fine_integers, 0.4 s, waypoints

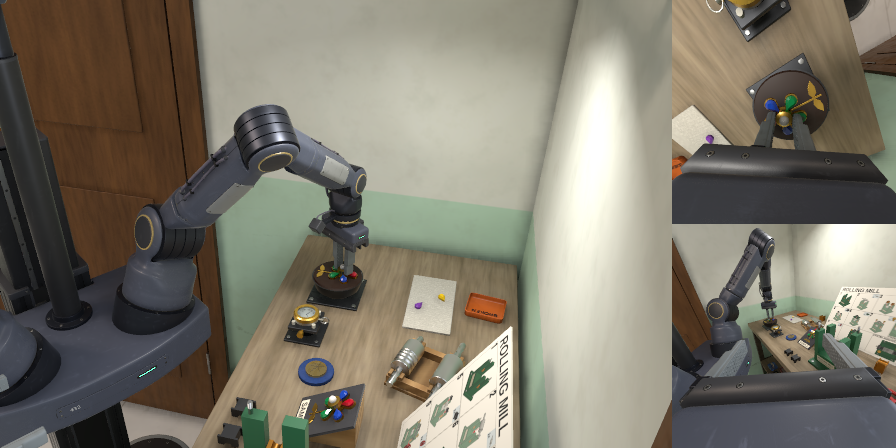R 381 -184 277, -7 100 -7, 100 7 -1, 110. L 212 540 77, 0 0 -100, -100 3 0, 24. Camera 1036 -245 876, -63 58 -52, 67 74 2
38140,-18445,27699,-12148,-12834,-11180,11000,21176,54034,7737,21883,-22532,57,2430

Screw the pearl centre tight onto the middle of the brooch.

38067,-18597,27692,-12147,-12830,-11191,11000,21210,53948,7692,20025,-24184,41,1470
